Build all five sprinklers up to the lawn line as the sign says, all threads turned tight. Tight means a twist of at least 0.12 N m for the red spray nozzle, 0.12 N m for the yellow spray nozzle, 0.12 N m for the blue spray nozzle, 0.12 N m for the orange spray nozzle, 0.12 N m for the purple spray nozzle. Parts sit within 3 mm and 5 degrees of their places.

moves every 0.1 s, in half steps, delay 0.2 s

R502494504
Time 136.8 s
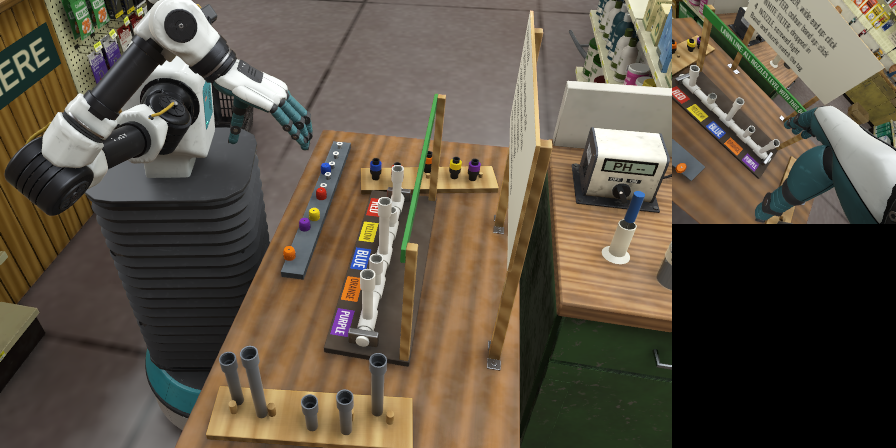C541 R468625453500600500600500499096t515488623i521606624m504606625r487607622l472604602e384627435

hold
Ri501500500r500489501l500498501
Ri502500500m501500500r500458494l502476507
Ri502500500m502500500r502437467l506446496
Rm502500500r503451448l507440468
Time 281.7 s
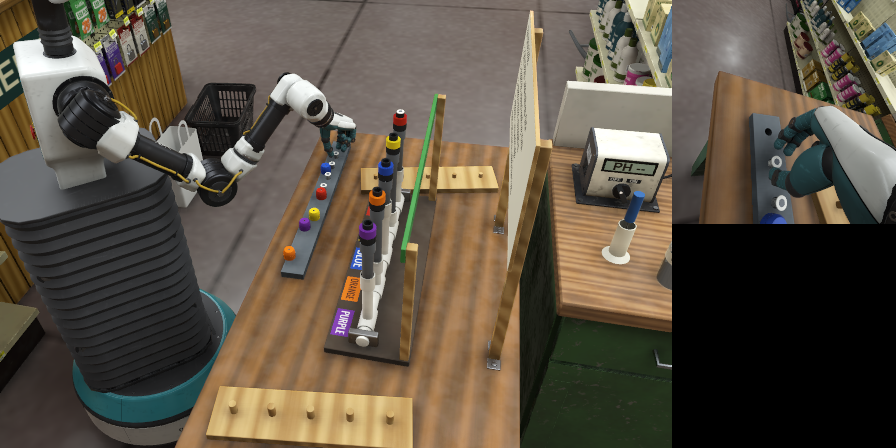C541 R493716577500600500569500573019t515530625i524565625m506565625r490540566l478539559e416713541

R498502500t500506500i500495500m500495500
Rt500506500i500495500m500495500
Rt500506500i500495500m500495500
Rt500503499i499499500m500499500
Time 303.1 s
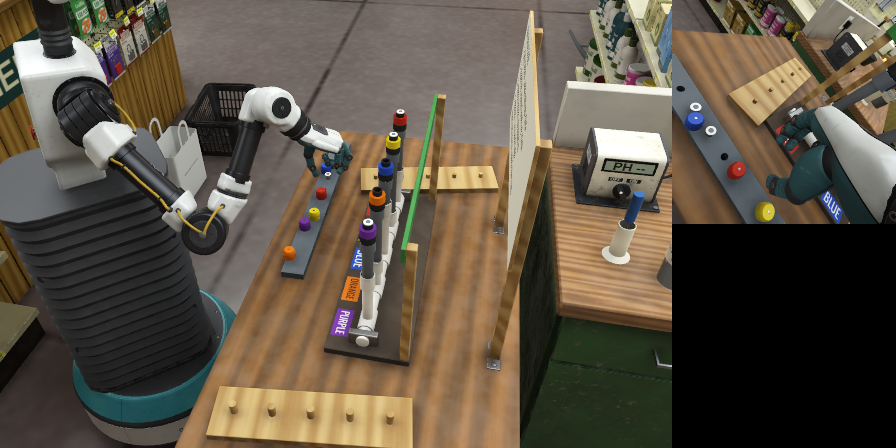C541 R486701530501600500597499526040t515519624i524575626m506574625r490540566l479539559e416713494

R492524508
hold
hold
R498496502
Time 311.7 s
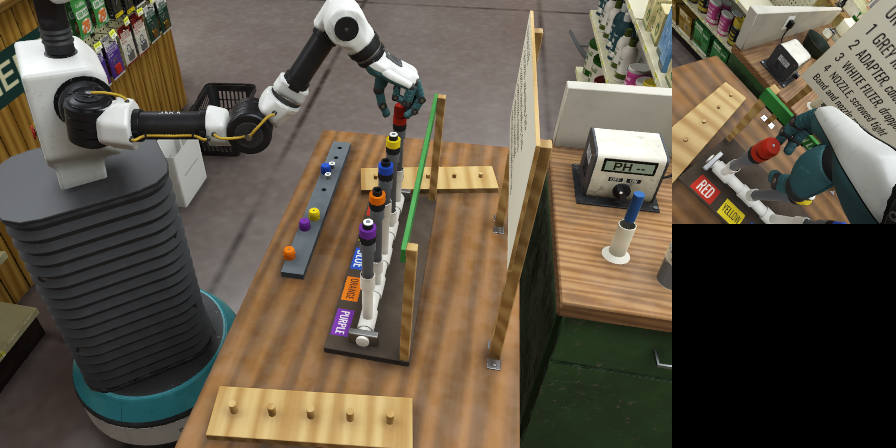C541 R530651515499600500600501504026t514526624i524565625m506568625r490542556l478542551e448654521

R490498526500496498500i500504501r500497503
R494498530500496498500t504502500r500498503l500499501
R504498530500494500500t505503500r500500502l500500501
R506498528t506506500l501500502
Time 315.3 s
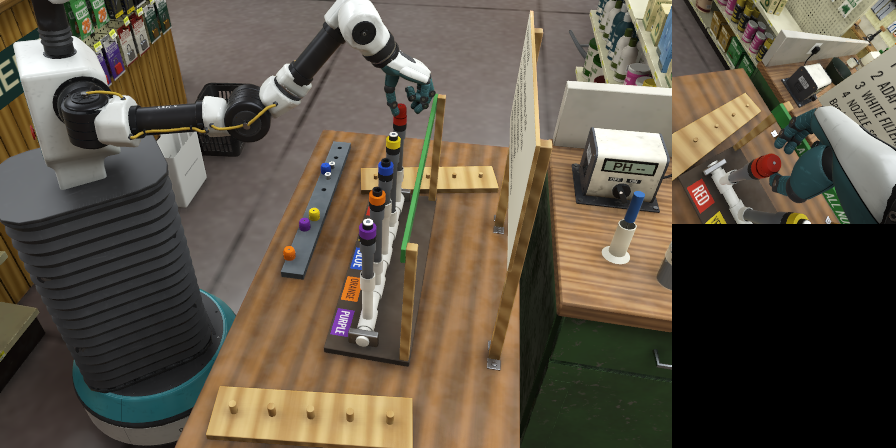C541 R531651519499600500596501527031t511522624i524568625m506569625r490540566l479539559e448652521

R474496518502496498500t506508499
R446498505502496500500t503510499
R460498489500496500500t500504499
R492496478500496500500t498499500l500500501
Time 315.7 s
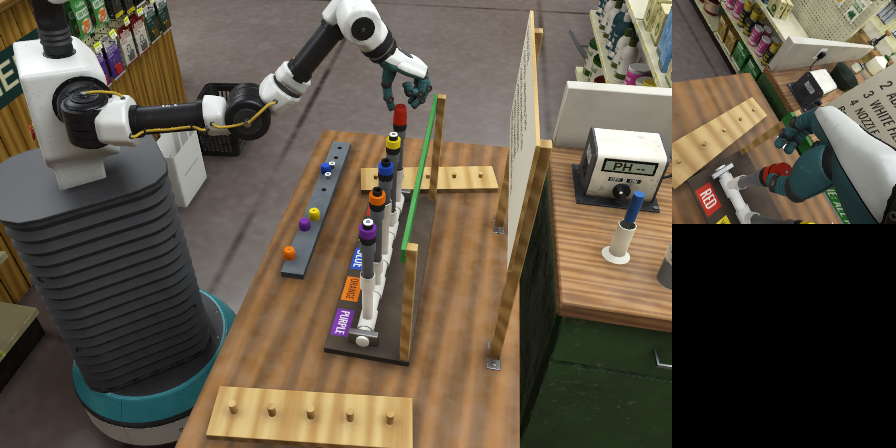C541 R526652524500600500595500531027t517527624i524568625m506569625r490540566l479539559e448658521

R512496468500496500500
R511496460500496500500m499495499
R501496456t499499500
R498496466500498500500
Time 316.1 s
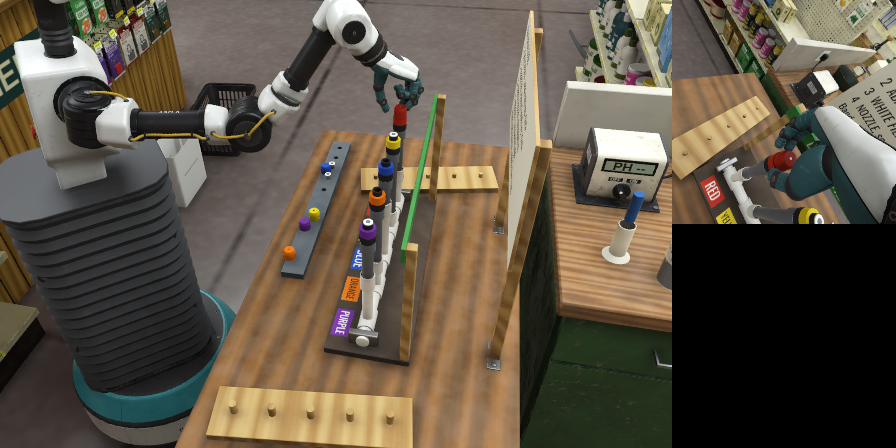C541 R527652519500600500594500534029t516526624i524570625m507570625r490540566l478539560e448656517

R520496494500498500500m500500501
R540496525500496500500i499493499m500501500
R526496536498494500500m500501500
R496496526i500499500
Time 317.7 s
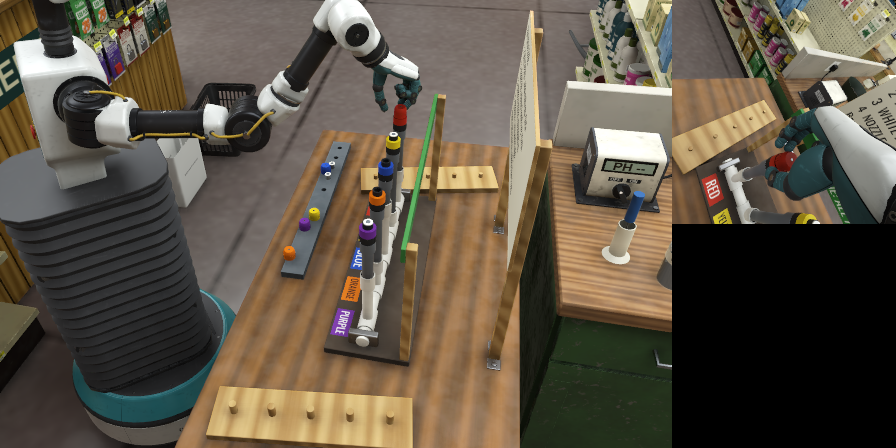C541 R527652520499600500590501543028t517526624i524568625m507571626r490540566l478539560e448655516

R516496490500496500500t499500500i499496500m500499500
R538496524i498492499m500501500
R529494540500496500500
R498496530498496498500i500499500
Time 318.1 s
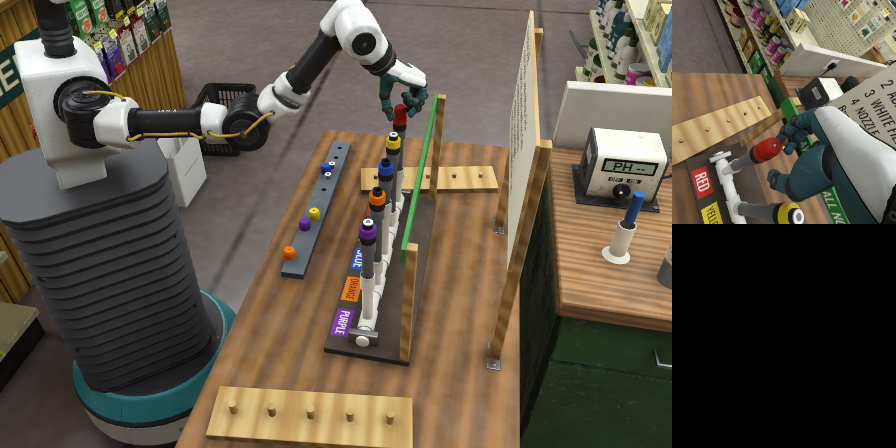C541 R531652516499600501589501545028t515525624i524569625m506568625r490540566l478539560e448648516

R480496520
R478496522500496498500i500501500
R480496516500496500500t506501501i500501500
R478496504500494500500t509501501
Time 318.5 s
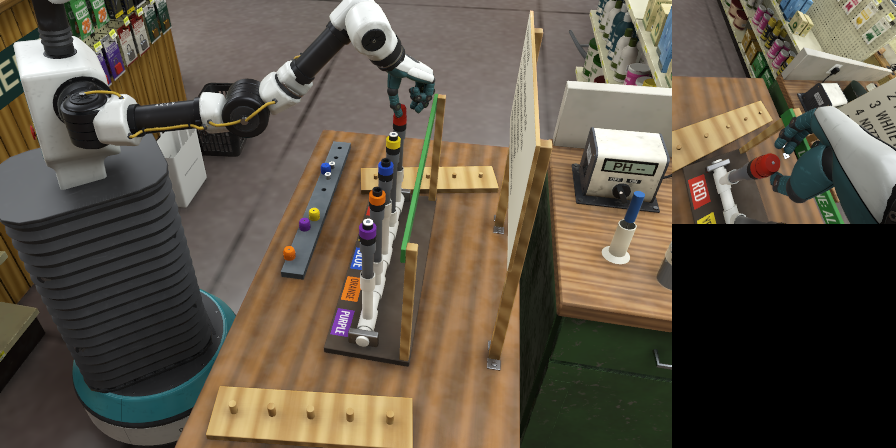C541 R531652519500600500588501547028t509525624i524568625m507569625r490540566l478539560e448650518

R482494498t511501501
R490496498t508502500
Rt500501500
Rt497500500
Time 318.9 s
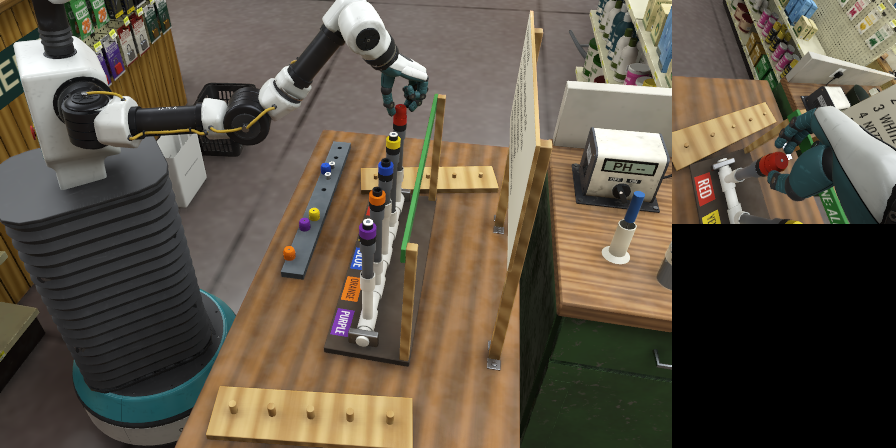C541 R528651520500600499587500550028t518525625i524568625m507569625r490540566l478539560e448652517

hold
hold
hold
R496494500
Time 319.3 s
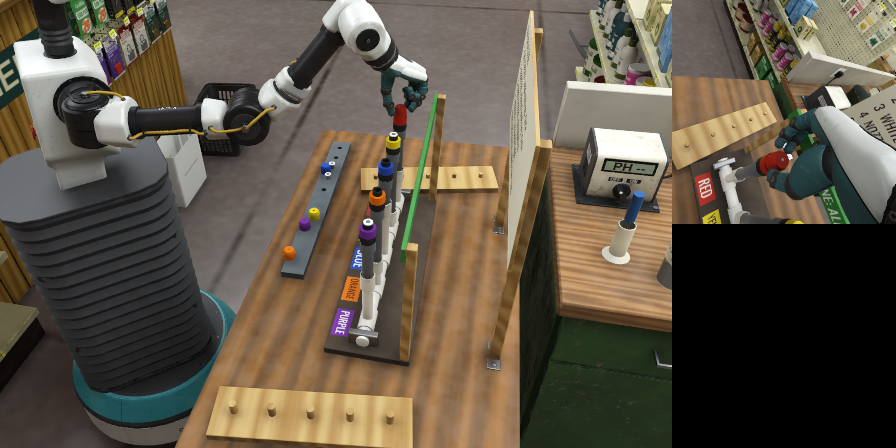C541 R529652520500600500587501550028t516526625i524568625m507569625r490540566l478539560e448652517

hold
hold
R496496500
hold
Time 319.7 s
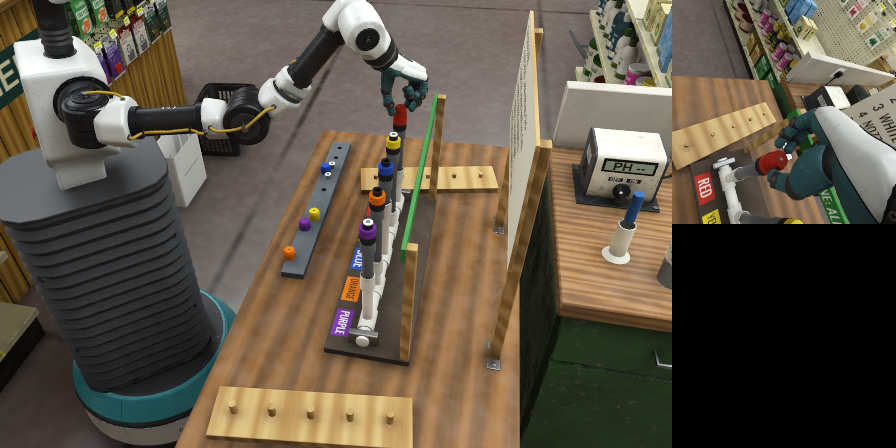C541 R529651519500600500587501550028t516526625i524568625m507569625r490540566l478539560e448652517

hold
R496500502500502500500t499506500i500496500m500496500
R496504502
R496504502500502500500i500495500m500496500
R496502500500502500500t500499499i500495500m500496500
R498500502500506500500i500501500m500496500
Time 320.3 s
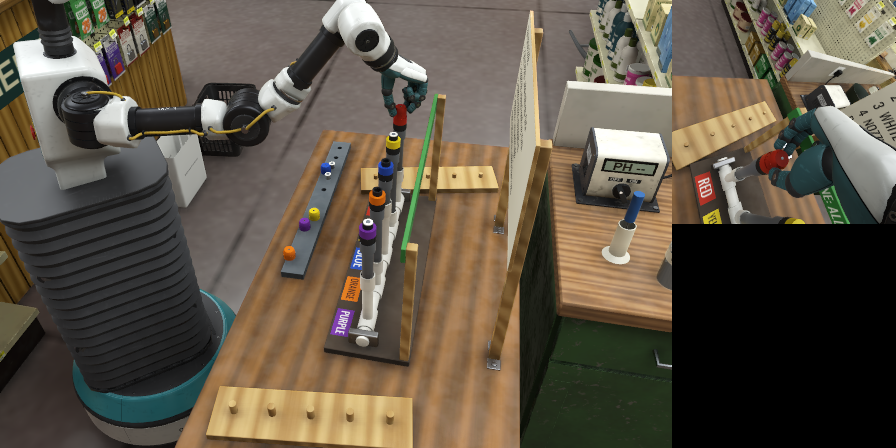C541 R528652519500600500587500549021t515529625i524565625m507565625r490540566l478539560e448653517

R498500502500510500500t501508498i499497499m500498499
R496500502500520500500t502521494i499492497m499495497r500500497l501500498
R496498500500530500500t504531489i498487496m499490495
R496498502500536500500t505532487i498485495m499487494r500500497l501500497
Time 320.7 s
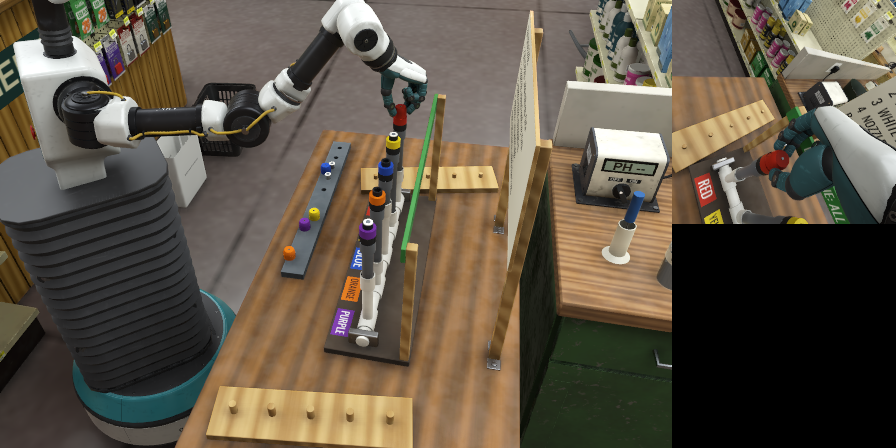C541 R528652519500600500591500542019t514530624i524564625m506563625r490540566l479539559e448654517

R498498502500538500500t506531488r500500497
R498498502500538500500r500500497l500500498
R498498500500538500500t509530488r500500497l500500498
R498498500500538500500t511530488r500500497l500500498
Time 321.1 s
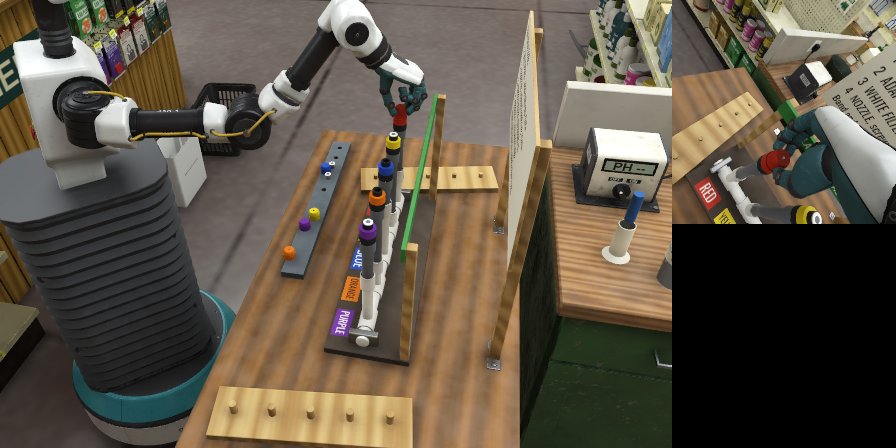C541 R528652520499600500598501518016t510531624i525562625m506563624r490540562l479540556e448657521

R498498500498538500500
R498498500498540500500r500501497l500501498
R498498500498538500500t513531487l500501498
R496496500500488500500
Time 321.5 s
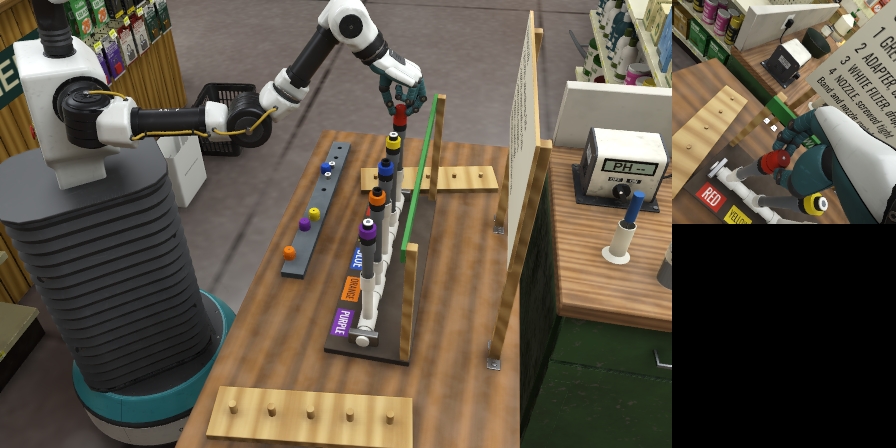C541 R528652520499600500600501493015t508532624i525561625m506563624r490540558l479540554e447658525

Rt516531487m499486494r499501499l500501498
hold
hold
Rt515530487i496485494r500502499
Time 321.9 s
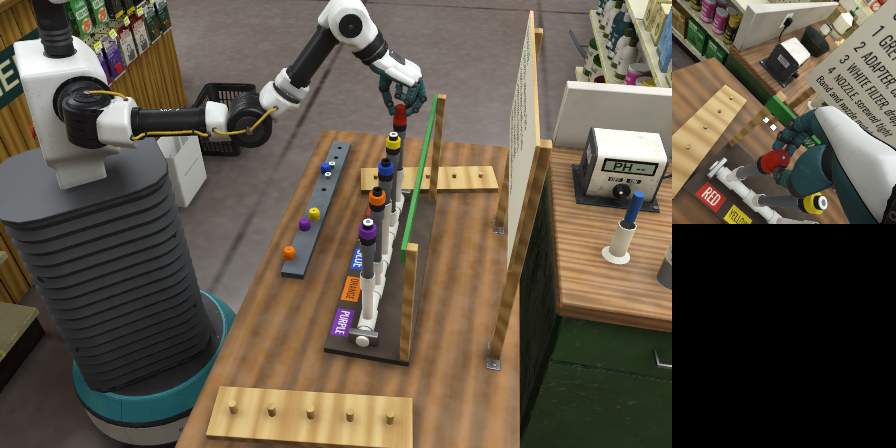C541 R528652520499600500600501499016t510532624i525562625m506563624r490542557l478541551e447658524

Rt509517495i497492497m500492497r500501500
R496496502t501502500i500499500m500499500r500499500
R496494504t500498500i501502500m500502500
Rt500497500i501504500m500504500
R494488502t502490500i500509500m500509500r500499502l500499501
R494472502t505488500i499510500m500512500l501497503
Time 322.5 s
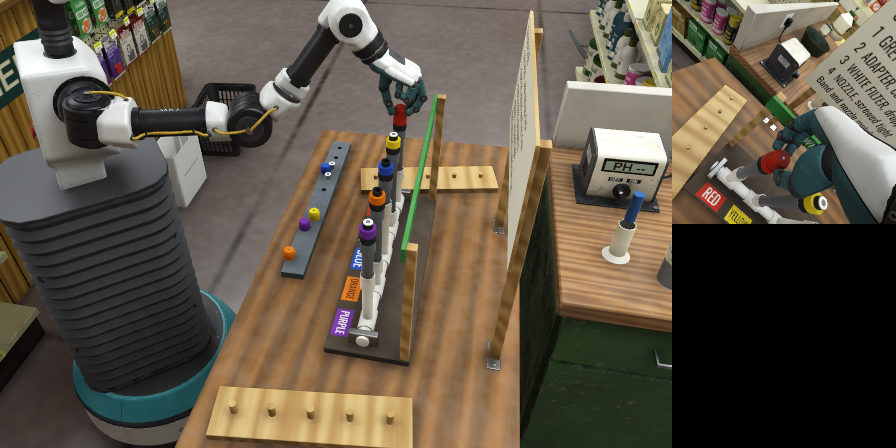C541 R528652520499600500600501498021t509529624i526565625m506566625r490541556l478541551e447658524

R492458500500500498500t504492500m500506500r500499506l501498505
R486452494500500494500t503497500i499503500r500500504
R478458486500500490500t502500500r500500503
R470470476500500484500t501501500i499500500r500500502l500500502
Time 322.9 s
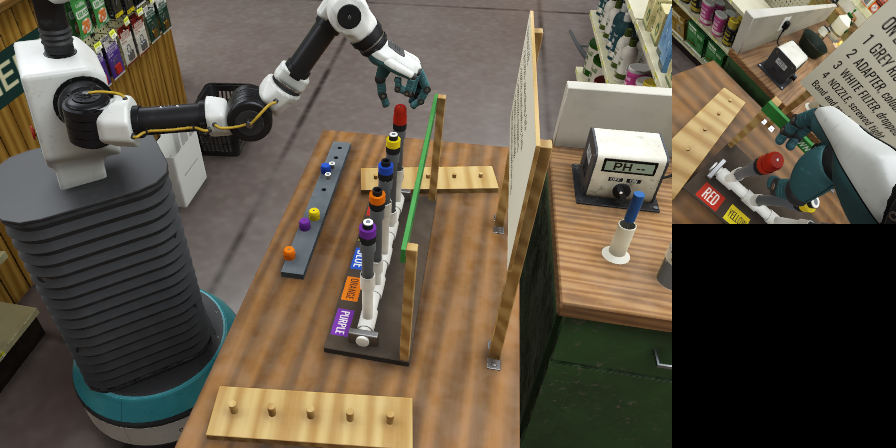C541 R527645519502600500600498498041t514518624i524574625m506575625r490540562l479539556e447654525

R462484470500498480500r500500502
R454498467500498480500r500500502l500500502
R448514471500500482500r500500502
R446536481500500486500r500500502l501500502
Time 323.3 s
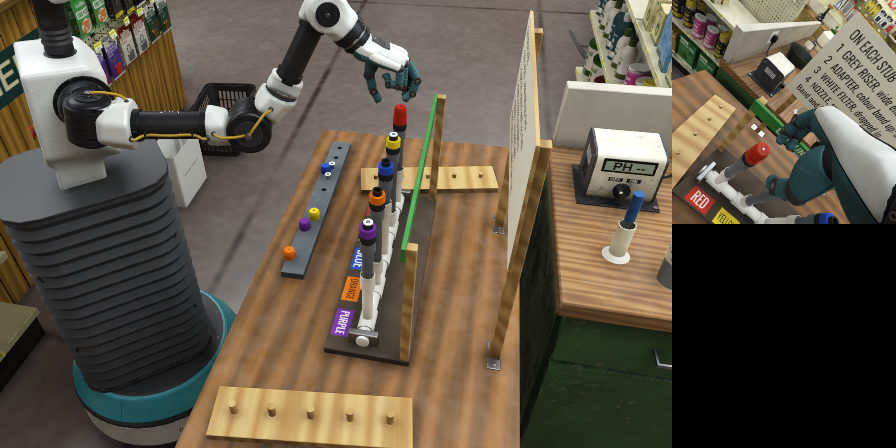C541 R520643513515599500599485499040t515519624i524574625m506575625r490540564l478539558e447663518

R444560493500498490500
R446580503
R448592509500500502500
R452596515500500508500
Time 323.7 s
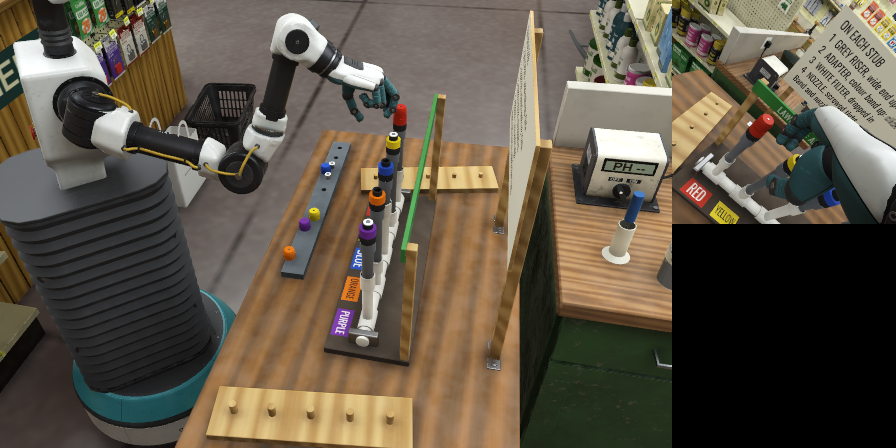C541 R510657511521598500598479499040t515519624i524574625m506574625r490540566l479539560e441682503

R454596517500500510500
R454596519500500510500
R454594517500500510500
R452596515500502510500
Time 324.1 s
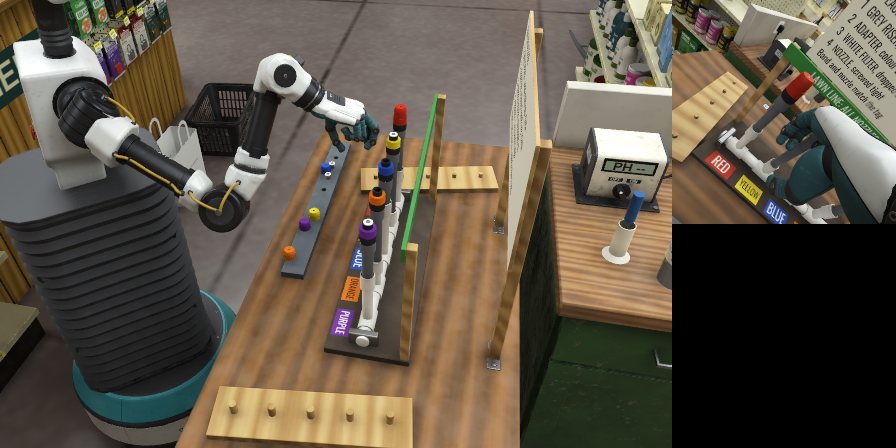C541 R501674514517599500599483499040t515519624i524574625m506574625r490540566l479539560e430696490

R448592513502502512500
R440588509502504514500
R436582503500504514500
R436578499500506514500
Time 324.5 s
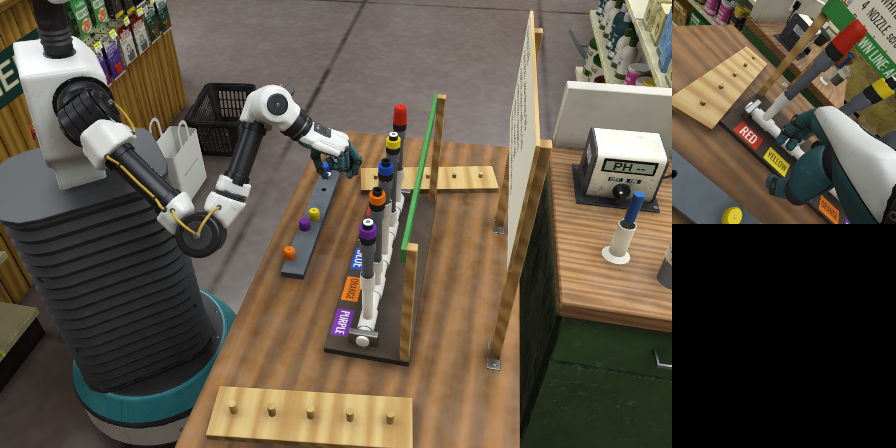C541 R491694516509600500600491497040t515519624i524574625m506574625r490540566l479539560e417703479

R446564497500506512500
R464550498
R482534500502500504500
R494514502502500502500
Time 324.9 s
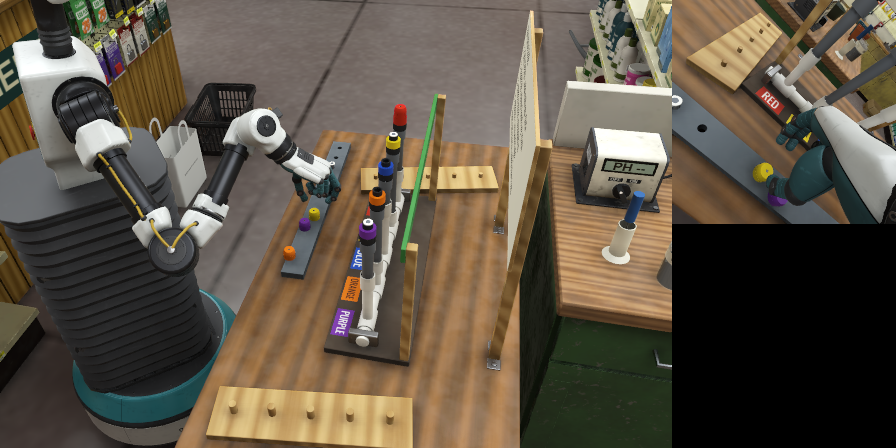C541 R480708515501600499600499494040t515519624i524574625m506574625r490540566l479539560e407702467

hold
R500496504
hold
R500498502t500504500i500496500m501496500
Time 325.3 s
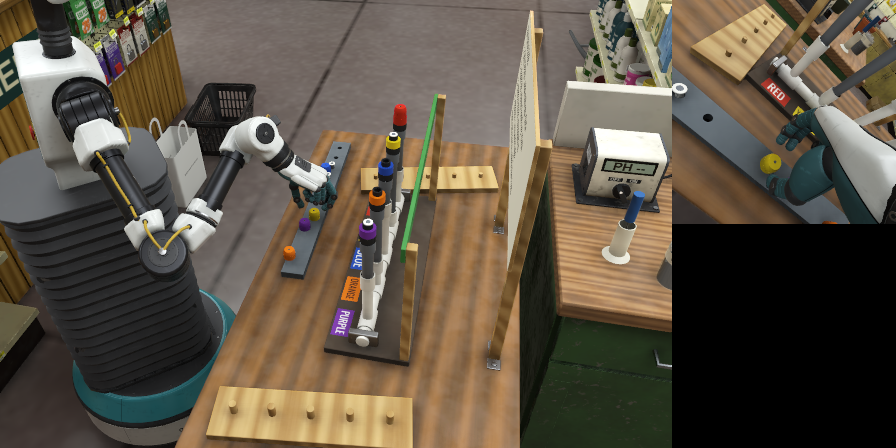C541 R479710515500600500600500494040t515519624i524574625m506574625r490540566l479539560e405700464

R500510500
R500522500t500504500i500496500m500496500
R500526500t500503500i500496500m500496500
R500522502t500503500i500496500m500496500
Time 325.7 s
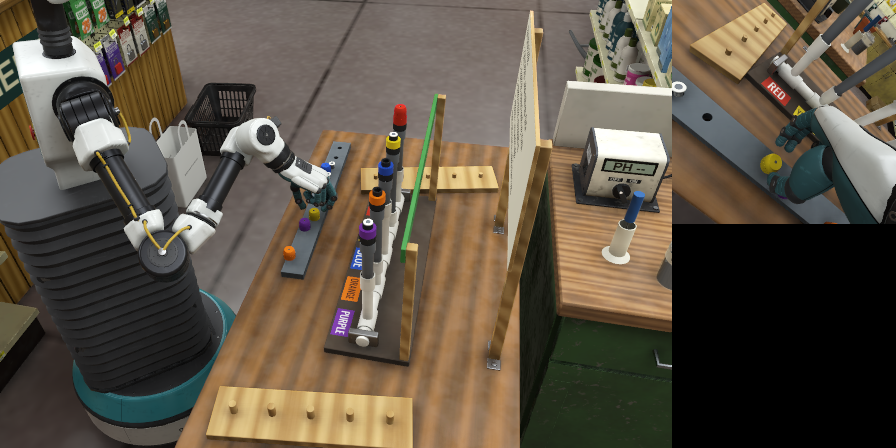C541 R479714514500600500600500494031t515523624i524570625m506570625r490540566l479539560e404701464

R500514504t500503500i500496500m500496500
R498506504t500503500i500496500m500496500
Rt500503500i500496500m500496500
R498498502t500504500i500496500m500496500
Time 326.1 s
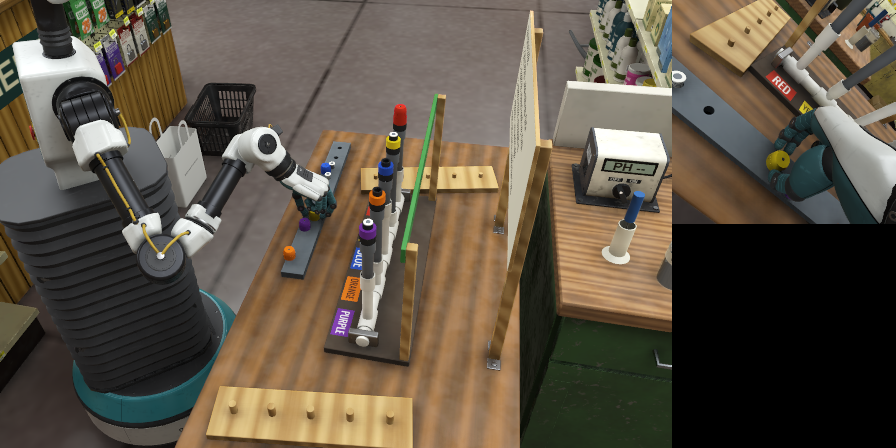C541 R480717514500600500600500494023t515527624i524565625m506565625r490540566l479539560e402705466

Rt500499500i500496500m500501500
Rt500501500i499500500m499500500
Rt501506498i500499499m500498499r500500499l500500499
Rt501510498i500498499m500496499r500500497l500500497
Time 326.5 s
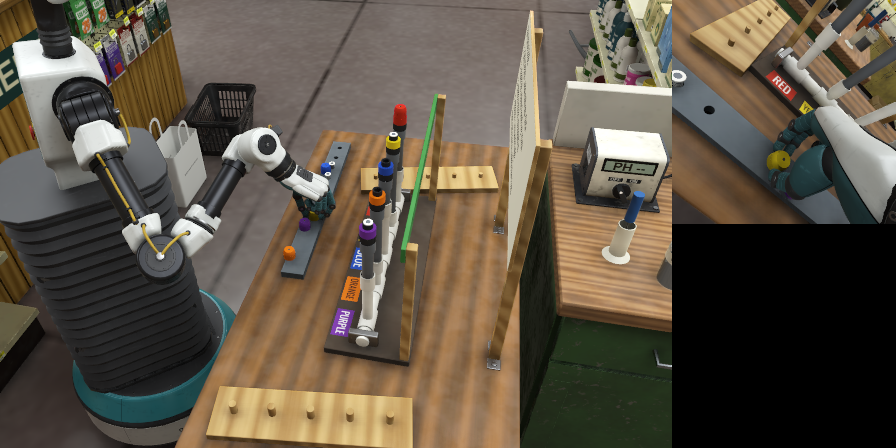C541 R480717514500600500600500494022t515527624i523563625m506564625r490540566l479539560e402704465

Rt500505499i500498499m500498499
Rt500505499i499497499m500497499r500500497l501500497
Rt500506499r500500497
Rl501501498
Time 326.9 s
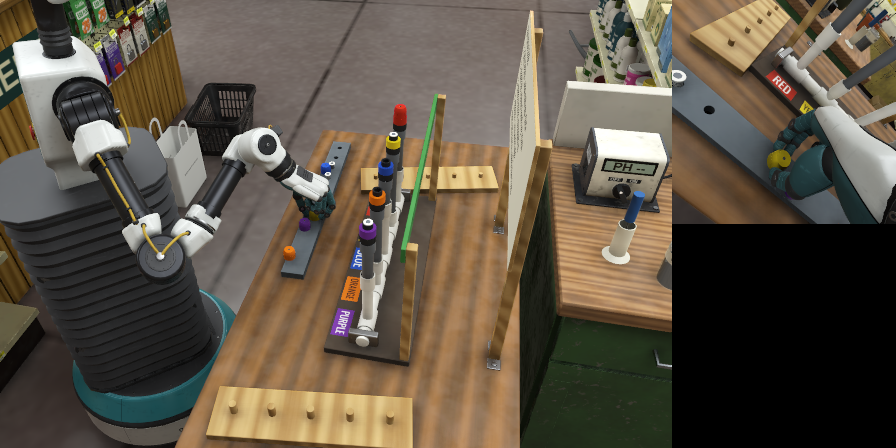C541 R480717514500600500600500494020t515528624i524563625m506564625r490540563l479539556e402704465

Rt501507498i500496499m500496499r500500497l500501498
R500498504l500500498
R502498506t501508498r500501497l500500498
Rl500501498
hold
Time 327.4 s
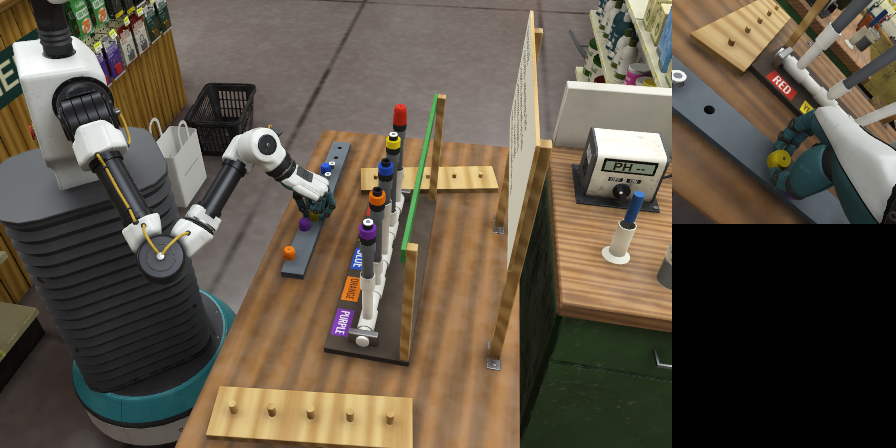C541 R480717514500600500600500494019t515529624i524563625m506563625r490540559l479539553e402706467

Rr499501499
Ri499496499l500501499
R498490502t501509498r500501499
R498472502m500496498r500501499l500501499
R506444504498498498500i499495499r500501499
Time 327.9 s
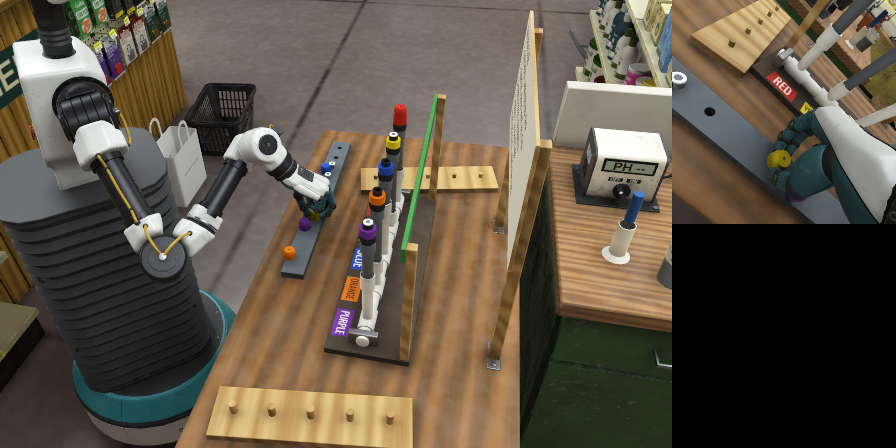C541 R480717515500600500600500494019t515529624i524563625m506563625r490542557l478541551e403706467

R522418508498492496500t501509498m499495498
R538402512500486494500
R550394513500482490500t501510498
R556394513500480488500
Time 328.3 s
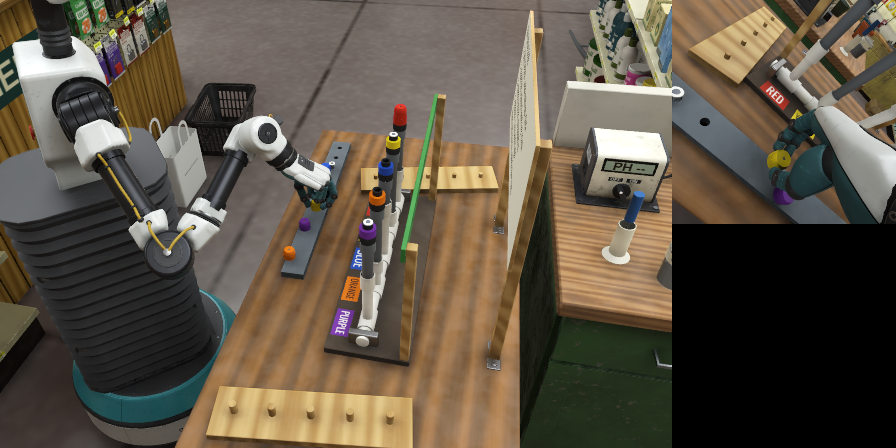C541 R483705515502600500600498497019t515529624i524563625m506563625r490543556l478542551e411701470

R558394511500480488500
R558394505502482490500
R556394499502484492500
R556392491500486492500
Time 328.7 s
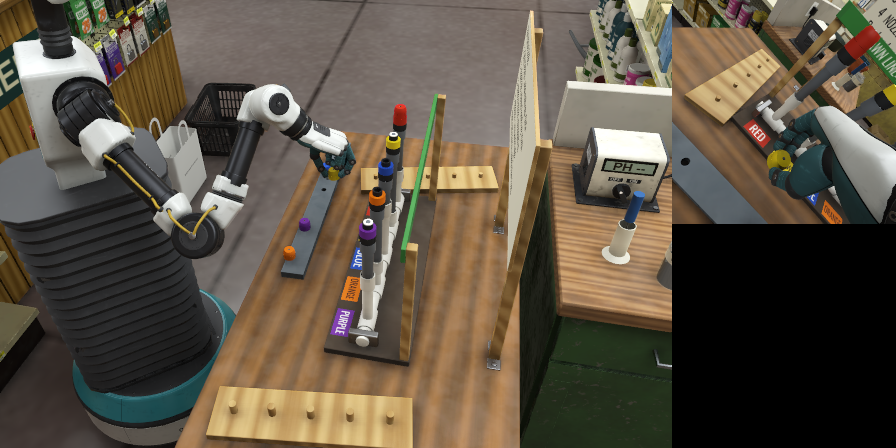C541 R495684517509600501599491511019t515529624i524563625m506563625r490543556l478542551e426696483

R554392483500490492500
R552394477500492494500
R554396467500492498500
R551410459498492502500
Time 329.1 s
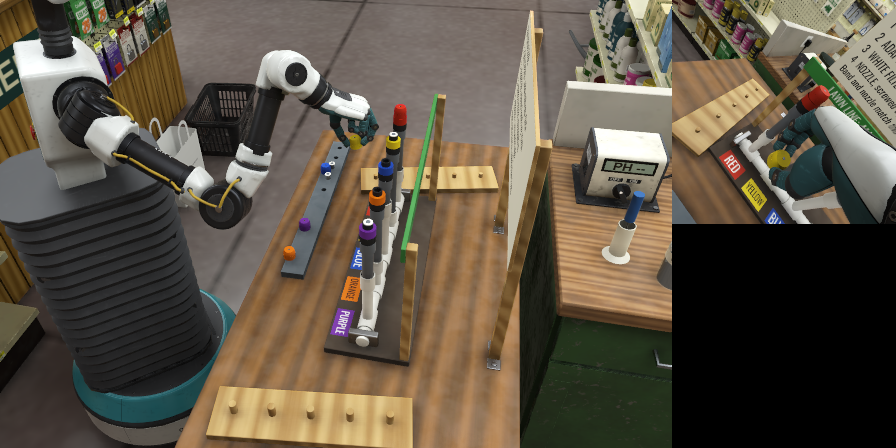C541 R509661514513599503597487520019t515529624i524563625m506563625r490543556l478542551e438683496

R549430451498494508500
R543454449496494512500
R535476450494496514500
R525496458494496512500
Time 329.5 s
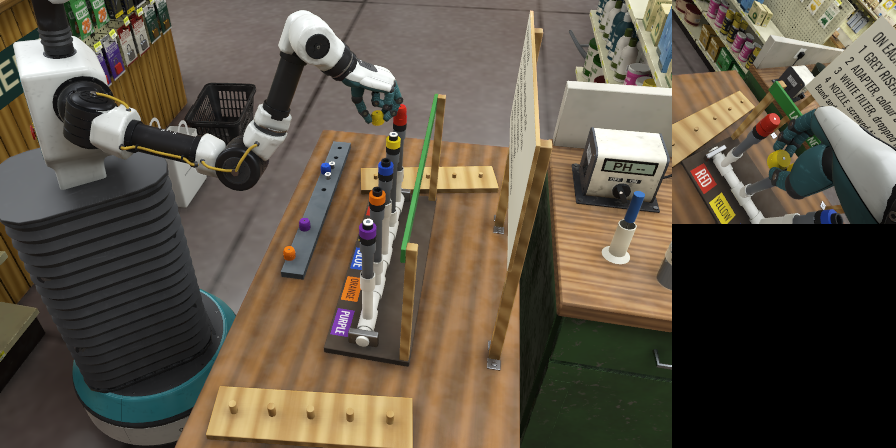C541 R519647505507600503596492526019t515529624i524563625m506563625r490543556l478542551e446663504

R516512470496498508500
R508514482498498504500
hold
hold
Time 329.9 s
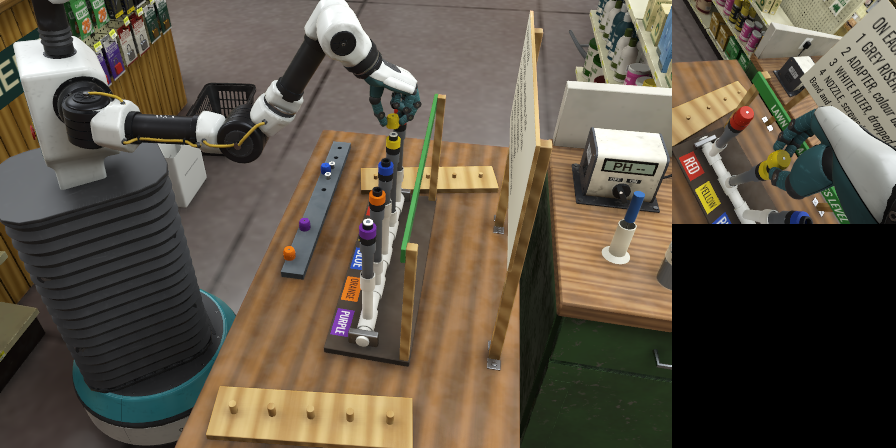C541 R523648499500600500596500528019t515529624i524563625m506563625r490543556l478542551e447655505

R496496502
hold
hold
hold
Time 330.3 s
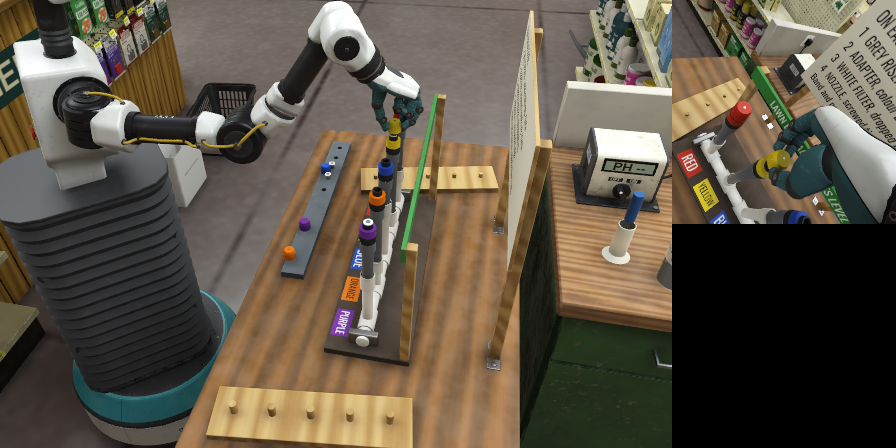C541 R524648498500600500596500529019t515529624i524563625m506563625r490543556l478542551e447655505

hold
R496496500
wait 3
R494498500
R492502500t500510497
R492506498
R494508498
R494508500
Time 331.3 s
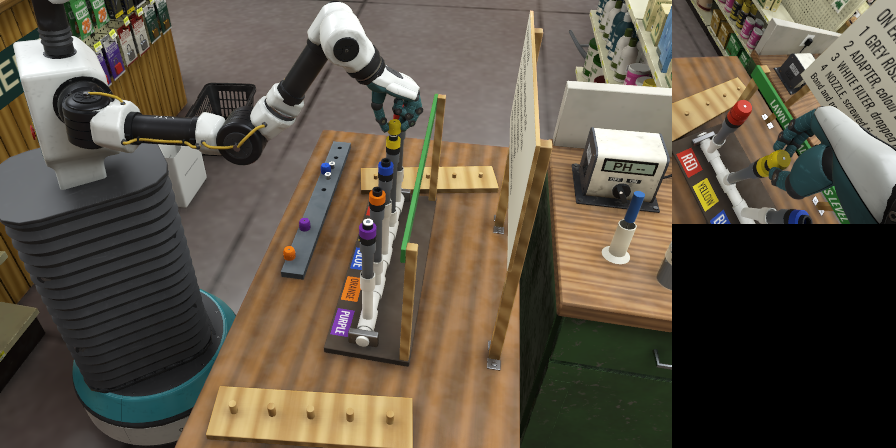C541 R523650498500600500596500529018t515529624i524563625m506563625r490543556l478542551e447657504

R496508502
R496508502
R496508500
R496496502
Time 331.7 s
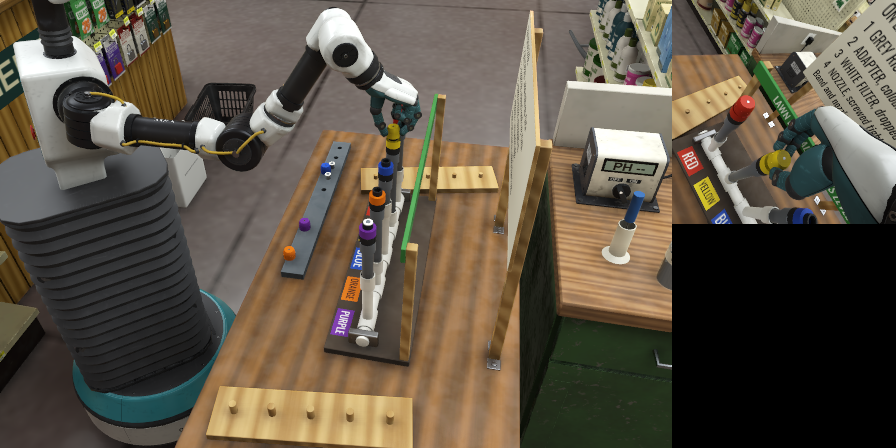C541 R523652498500600500596500528018t514529624i524563625m506563625r490543556l478542551e446659503

R496494502
hold
hold
hold
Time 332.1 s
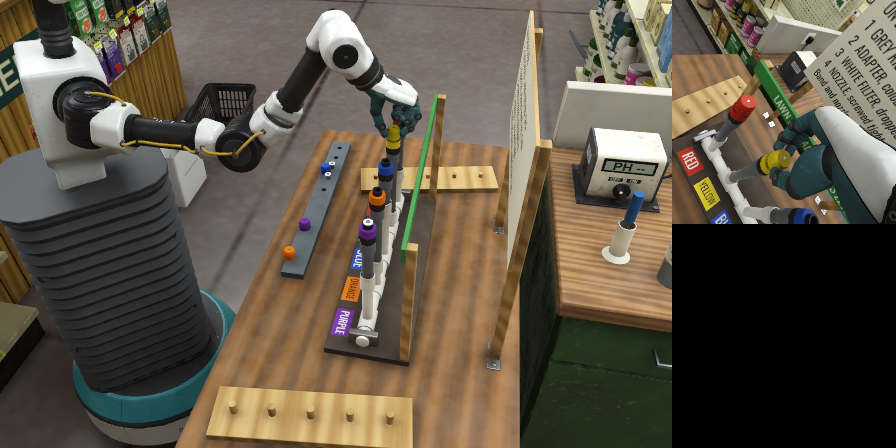C541 R523652498500600500596500528018t514529624i524563625m506563625r490543556l478542551e446659503

hold
R496498500500514500500
R496498500500528500500
R496498502500534500500
R496498502500534500500
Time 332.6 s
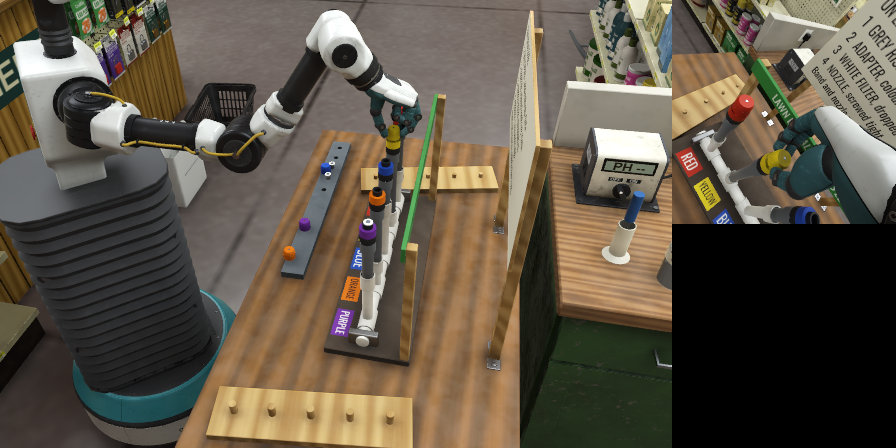C541 R523652498500600500598500520018t514529624i524563625m506563625r490543556l478542551e446660504

R496498502500534500500
R496498500498536500500
R496498502498536500500t502509498i499494498m501495499
R496498502500532500500
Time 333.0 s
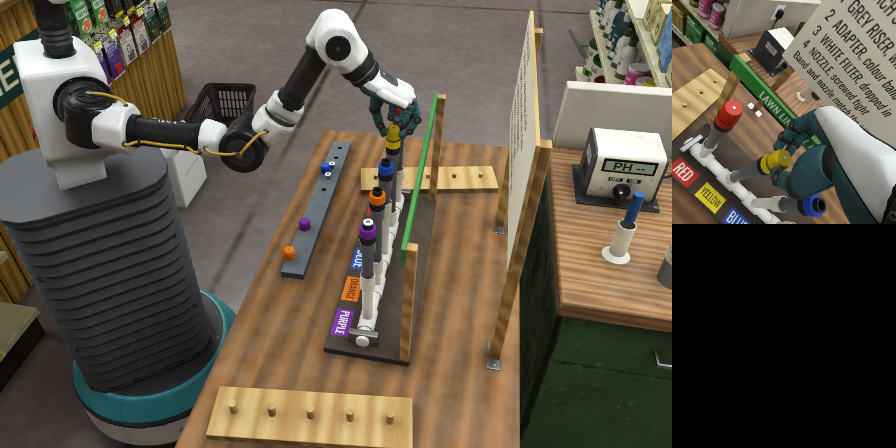C541 R523652498500600500600500492018t514530624i524563625m506563625r490543556l478542551e447662508

R496498500500520500500
hold
R496498502
hold
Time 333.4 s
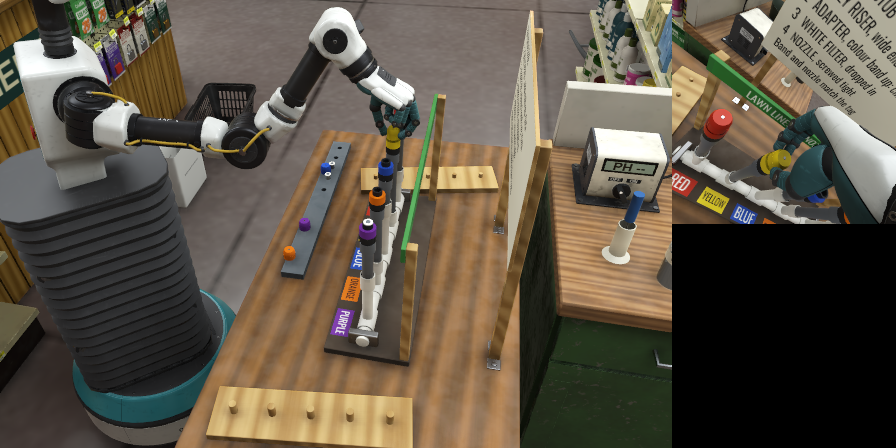C541 R523652498501600500598499480018t514529624i524563625m507564625r490543556l478542551e447662511

hold
R496492500t501505499i499497499m500497499
R496488502500498502500t500499500i500499500m500499500
R490488506500496502500t500498500i500502500m500502500
R484490508500496500500t500497500i500503500m500503500
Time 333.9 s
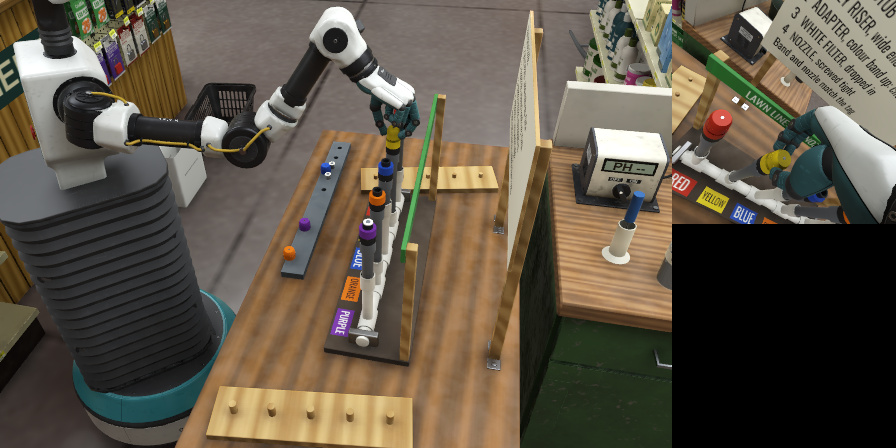C541 R523652498500600500598500480020t514528624i524563625m507564625r490543556l478542551e447662511

R484492496500496500500t500498500
R484492482500496500500t500499500m500499499
R480494472500496500500
R480494472i499495499m500497499
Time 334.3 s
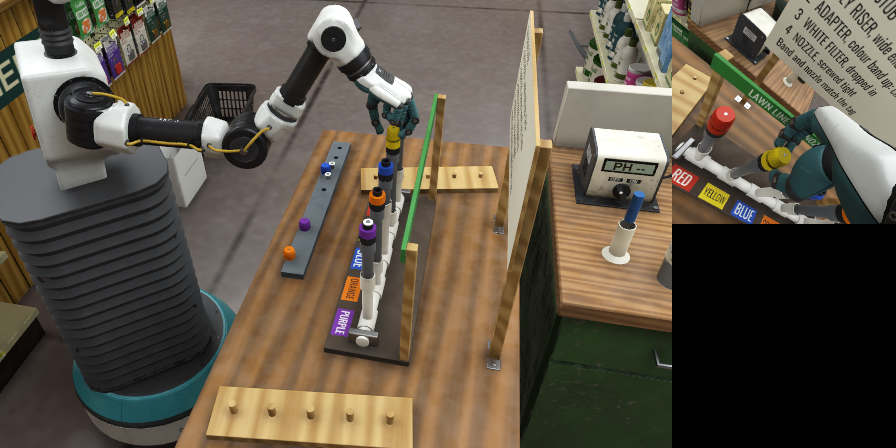C541 R521651497499600500599501483028t514526624i525570626m507569626r490543556l478542551e447662510

R512494484500498500500i498491498m500499500
R546494499500496500500i498489498
R540496515i499493498
R510498524500496498500i500502500m500502500r500500503l500498504
